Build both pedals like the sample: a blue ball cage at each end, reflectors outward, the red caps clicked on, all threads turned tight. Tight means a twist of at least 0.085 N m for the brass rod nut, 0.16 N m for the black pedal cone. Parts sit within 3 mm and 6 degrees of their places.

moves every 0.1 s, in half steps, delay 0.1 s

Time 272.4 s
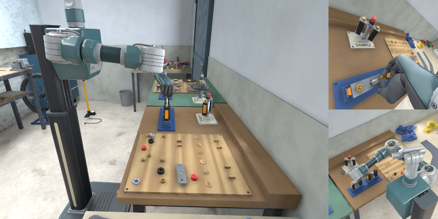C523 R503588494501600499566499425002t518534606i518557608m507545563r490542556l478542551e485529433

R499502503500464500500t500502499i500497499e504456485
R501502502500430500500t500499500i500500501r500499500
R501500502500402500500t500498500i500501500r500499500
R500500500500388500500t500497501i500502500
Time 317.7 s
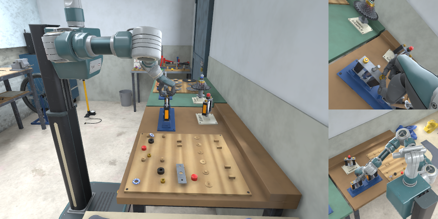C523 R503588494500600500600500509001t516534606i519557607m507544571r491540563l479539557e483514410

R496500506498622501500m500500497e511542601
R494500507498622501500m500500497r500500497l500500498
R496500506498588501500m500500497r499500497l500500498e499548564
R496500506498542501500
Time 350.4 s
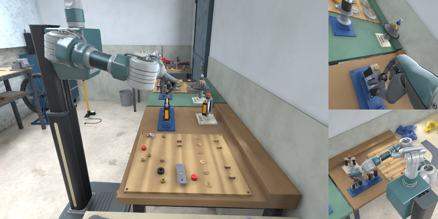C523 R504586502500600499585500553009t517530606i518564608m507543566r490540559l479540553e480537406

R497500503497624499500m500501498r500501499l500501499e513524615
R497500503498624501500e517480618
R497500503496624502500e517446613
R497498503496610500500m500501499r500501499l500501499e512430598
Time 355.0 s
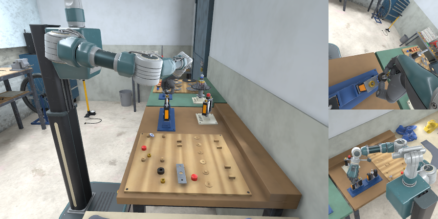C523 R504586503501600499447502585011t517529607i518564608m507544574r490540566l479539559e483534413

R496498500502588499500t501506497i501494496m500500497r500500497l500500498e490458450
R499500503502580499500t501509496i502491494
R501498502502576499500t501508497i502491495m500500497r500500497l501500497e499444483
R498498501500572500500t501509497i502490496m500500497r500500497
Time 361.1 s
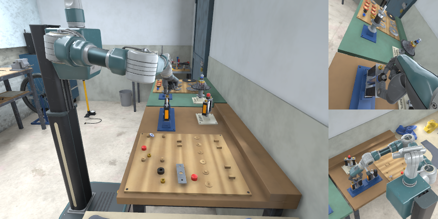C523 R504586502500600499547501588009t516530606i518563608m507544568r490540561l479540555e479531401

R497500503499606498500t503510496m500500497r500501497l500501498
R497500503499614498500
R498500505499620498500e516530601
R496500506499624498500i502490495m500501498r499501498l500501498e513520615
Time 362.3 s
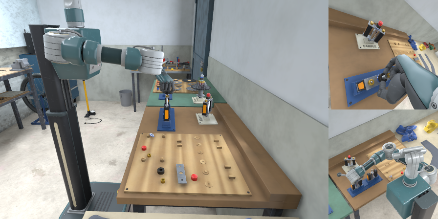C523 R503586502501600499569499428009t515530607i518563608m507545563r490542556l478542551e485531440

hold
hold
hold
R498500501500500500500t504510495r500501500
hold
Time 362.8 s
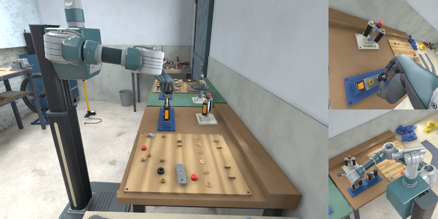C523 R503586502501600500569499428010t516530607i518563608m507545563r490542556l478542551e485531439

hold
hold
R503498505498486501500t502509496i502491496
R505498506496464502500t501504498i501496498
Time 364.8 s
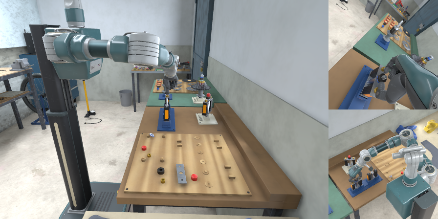C523 R504586503501600499500501600015t518526606i517567607m507544574r490540565l478540558e482521404

R497500503500400500500m499500501l501499501
R495502504500408500500
R498498505500446500500
R498498501499482498500
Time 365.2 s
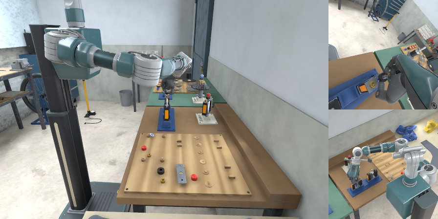C523 R504586503500600500440500580015t517526606i517567607m506544574r490540566l479539560e483535415

hold
hold
hold
R499502503500506500500t500502500i500498500
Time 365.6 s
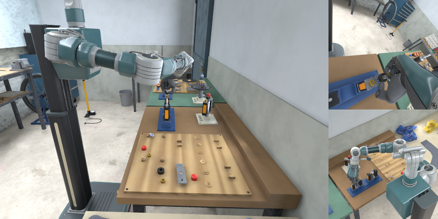C523 R504586503501600499433501575015t517526606i517567607m506544574r490540566l479539560e483535417

R499502503500518500500t500505500i501495500
R498502501499556498500e492494453
R498500501499592498500t500501500i501495500e488470426
R497498499500598500500t500501499i500498499m500500499r500500499l500500499
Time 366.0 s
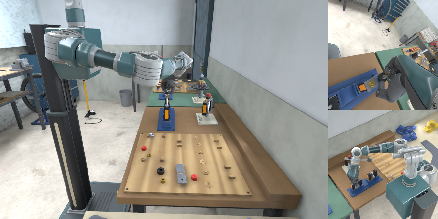C523 R504586503501600499448502585010t517529607i518564608m506544574r490540566l479539560e482535413

R497498499502586499500t501505497i501495497m501500497r500500497l500500498
R498498501502578499500t501509496i501492495l501500497e494454468
R499498503502576499500m500500497r500500497e499444483
R498498501500574500500t501510497i501490496m500500497r500500497l501501497
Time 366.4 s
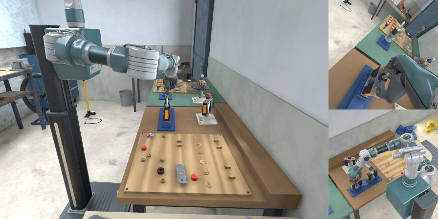C523 R504586503501600499509501600009t517530606i518563607m507544572r490540564l479539558e481526402

R496498502500572500500m500500497r500500497
R496498502500576500500t501510496m500500497r500500497l500500498
R496500502500588500500m500500497r500500497l500500498
R497500503500600500500
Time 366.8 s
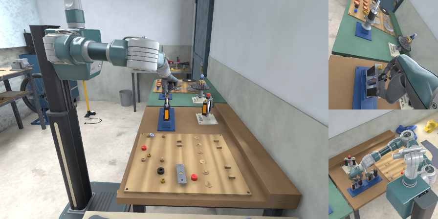C523 R504586502501600499558500582008t517530606i518563608m506544568r490540560l479540555e481521402

R497500503500610500500i502489495m500500497r500501498l500501498
R497500503500618500500e518530591
R499500503498622501500
R497500503498624501500m500501498r499501498l500501499e508526613
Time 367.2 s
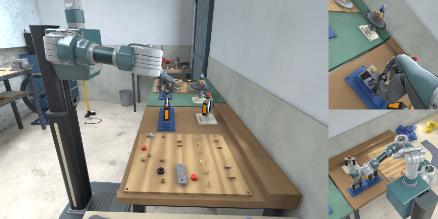C523 R504586502501600500598499520009t517530607i518563608m506544565r490541558l479540552e484528415

R497500503498624501500e503514611
R498500505498618501500e498504600
R498500505498580501500i502490494r500502499l500501499e496500568
R499500503498534501500
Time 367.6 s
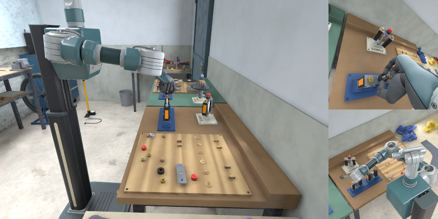C523 R503586502501600500579499439009t517530607i518563609m506545563r490542556l478541551e485531436

R499498503498508501500
hold
hold
R498500501500500500500
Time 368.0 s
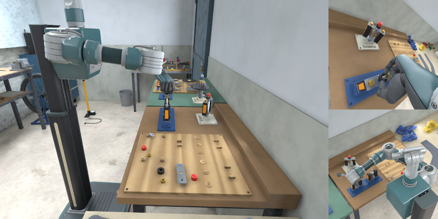C523 R503586502502600499569498427009t517530607i518563609m506545563r490543556l478542551e485531440

hold
hold
hold
R498500501500500500500
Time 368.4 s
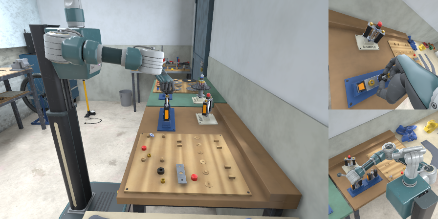C523 R503586502503600499569498427009t517530607i518563608m506545563r490543556l478542551e485531440

hold
hold
hold
hold
R499500503498484505500t501505498i501495497
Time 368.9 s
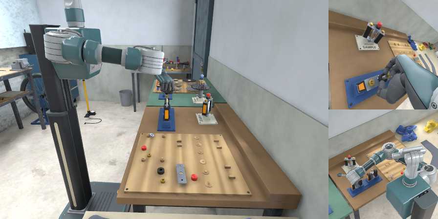C523 R503586502504600499569497427009t517530607i518563608m506545563r490543556l478542551e485531440

R502500504498464505500t500501500i500499500
R502500504497430503500t500499500i500501500
R501500502499400503500t500498500i500502500e506460422
R499500498499384503500t500497501i500502500
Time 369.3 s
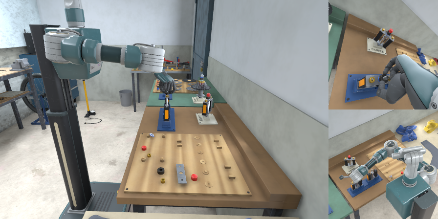C523 R504586503502600499590498456011t517529607i517564609m506545563r490543556l478542551e485529435

R498498496499382503500t499496501i499503500e494460397
R498500496500380500500t499497500
R498500501500382500500t499498499i500502500e482472405
R498500501501392502500t500501499m500499505r500499502l500499501
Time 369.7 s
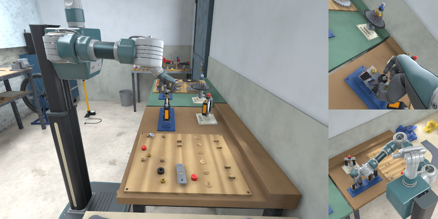C523 R504586502501600498593500537016t517525607i517567609m506545563r490543556l478542551e485521415

R497498503501404502500i500500499m500498507r500498506l501498505
R499498503501414502500t501501500m500498507r500498504l500498504
R500500504501426502500m500500506r500497504l501498506e496452495
R502498504503434501500m500501504r500498504
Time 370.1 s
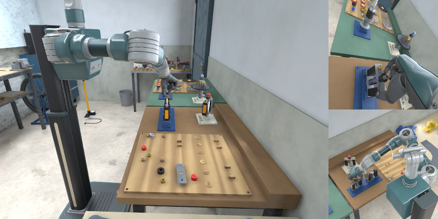C523 R504586502501600498549501587014t517526607i517567608m506543570r490541560l478540555e482516404

R502498504503438501500m500501503l501500504
R499500503502436499500l500500502e500554491
R499500503500430500500r500501502e501600502
R497500503500424500500e499620516
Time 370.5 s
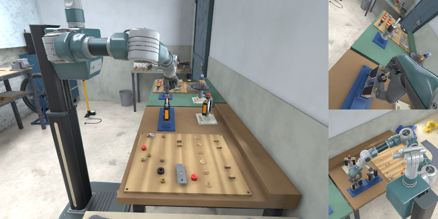C523 R504586503501600499506501600015t517526607i517567608m506544574r490539564l479539559e481515404

R496502502500414500500e501602541
R497502503500400500500
R497498503500408500500
R495498504500446500500
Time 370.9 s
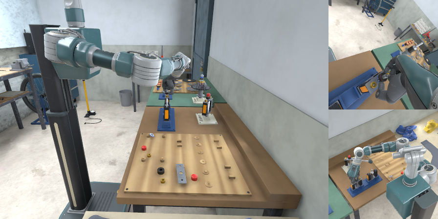C523 R504586503500600500445501584015t517526607i517567608m506544574r490540566l478539559e482534411

hold
hold
hold
hold
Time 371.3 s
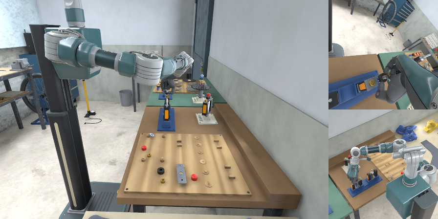C523 R504586503500600499434501575015t517526607i517567608m506544574r490540566l478539559e483535417

R500500504499506498500t500503500i500498500
R500500504499518498500t500505500i500495500
R498500501499554498500e492492455
R499500498500590500500t500499500i501495500e489470428
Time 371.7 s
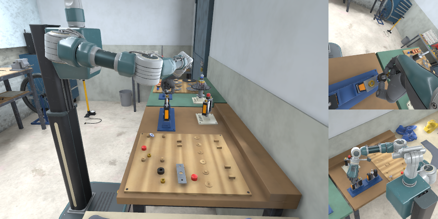C523 R504586504501600499441502581011t517529607i518564608m506544574r490540566l478539559e483535416

R497498499502598499500t500499499i500499499
R496498500502586499500t501504497i501496497m500500498r500500499l501500499
R498500501502578499500t501509496i501492495m500500497r500500497l501500497
R498500501500578500500t501509497i501491496m500500497e493490481
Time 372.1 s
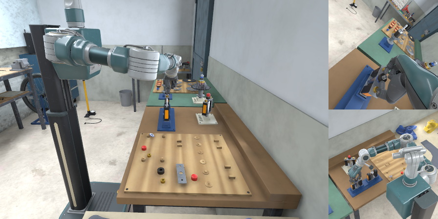C523 R504586503501600499502501600009t517529606i518563607m507544573r490540565l479539559e481528404

R498500501500578500500t501509497i502490496m500500497r500500497l501500497e491530484
R498500501500580500500m500500497r500500497l501501497e494546501
R498502501500586500500t502510496i502490495m500500497
R496502502500598500500t501509496m500500497r500500497l500500498
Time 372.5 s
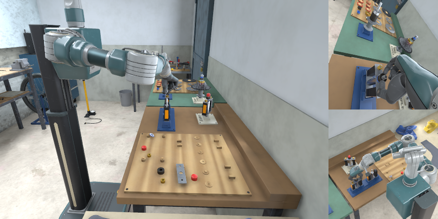C523 R504586502501600499555501584009t517530606i518563608m507544569r490540561l479540555e479531401

R496502502500608500500m500500497l500500498
R497502503500616500500i502489495m500500497r500501497
R497502503500620500500e515532603
R498502505498622501500m500501498l500501499e514516612
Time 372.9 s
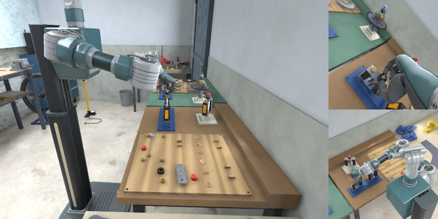C523 R504586502501600500598499522009t517530607i518563608m507544565r491540558l479540553e481538411

R498502505498624501500e516478616
R498502505497624499500m500501498r499501499l500501499e512460611
R498502505496606500500e507450591
R500500504496562502500e503464554
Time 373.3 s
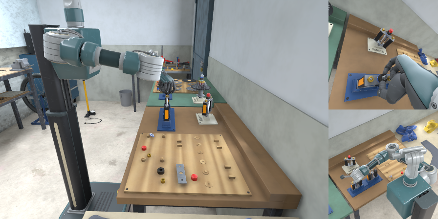C523 R503586502502600500580498440009t516530606i518563608m507545563r490541557l479541552e484536433

R499500503t503509496r500502499l500501499
hold
hold
R498500501500500500500
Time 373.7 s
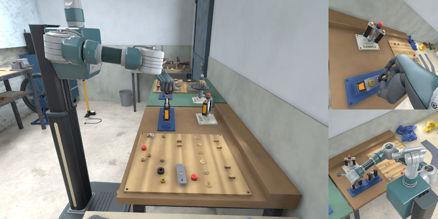C523 R503586502502600499569498428009t515530607i519563608m507545562r490543556l478542551e485531440

hold
hold
R499500503
R499500503498496501500t503507497i501492496
R499500503497482503500t501502499i500498499
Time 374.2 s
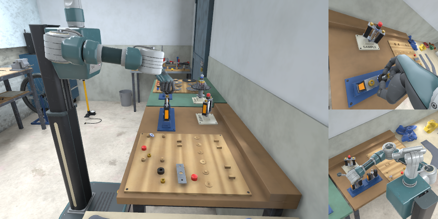C523 R503586502502600500569498428009t516530607i519563608m507545562r490543556l478542551e485531440

R502502504497462503500t500499500i500501500
R502502504499428503500t499498500
R501502502498398501500t499497501i500502500e506458422
R499500498498384501500t500497501i500503500
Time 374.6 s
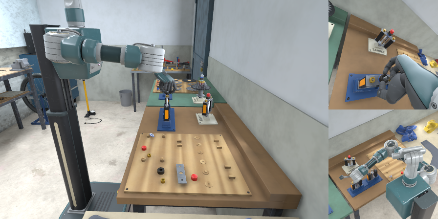C523 R504586503501600500591499458011t515529607i518564609m507545562r490543556l478542551e485529434

R498498496498380501500t500497500i500503500e493460395
R498498496498380501500t499498499
R497500499500382500500e481472407
R498500501501394502500
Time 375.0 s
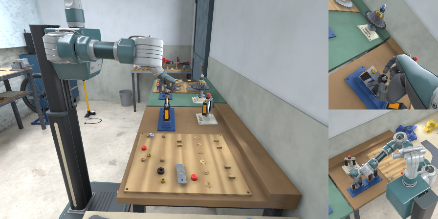C523 R504586503501600498592500539016t515525607i518567609m507545562r490543556l478542551e484520415

R497500503501404502500t501501500i500501500m500499503r500499502l500499501
R499500503500414500500i499501500m500499506r500496504l501498505
R499498503500426500500t502501500i499500499m500500507r500499505l500499504e496452495
R502498504501434502500m500500506r500499503l501498504
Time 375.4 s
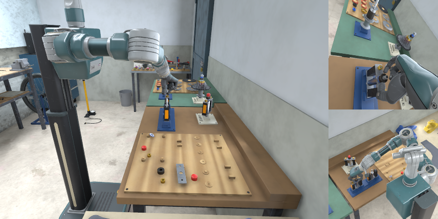C523 R504586503501600498548501588016t516525607i518568609m507544567r490540559l478540554e482515404

R502496504503438501500m500500505r500501504l501499504
R499498503503434501500m500499504r500501504l501499504e501564493
R499498503500428500500r500501503l500500502e500608500
R497502503500424500500r500500502l500500502e499618516
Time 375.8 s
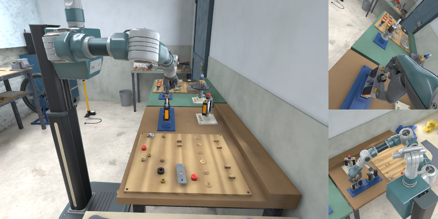C523 R504586503501600499504501600015t517526607i517567608m507544573r490541564l479539558e482515404

R497502503500414500500l500500501e503592545
R497502503499398498500r500499501
R495498504500410500500
R495498504500452500500m500500501r500499501
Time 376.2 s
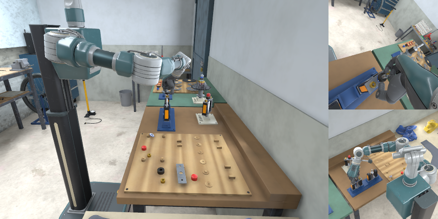C523 R504586503501600499443501582015t517526607i517567608m507543574r490541565l479539560e482534412

hold
R499500498499498498500
hold
hold
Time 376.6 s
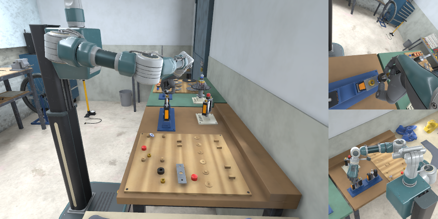C523 R504586503501600500433501574015t517526607i517567608m507543574r490540566l479539560e483534417

R497500503498506501500t501505500i501495500
R496500502498520501500
R497500499499556498500i500495500
R499500498499590498500t500499499i500499499e487478429
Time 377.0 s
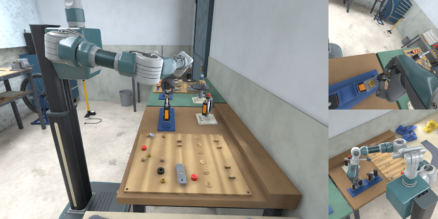C523 R504586503501600499441501581010t517529607i518564608m507543574r490540566l479539560e483534416

R497500499502598499500t500503498i500496498m500500498r500500498l500500499e488458431
R497500499502588499500t501507496i501492496m500500497r500500497l501500497
R498500501502578499500t502509497i502491496m500500497r500500497
R498500501500576500500m500500497r500500497l501501497e493492481
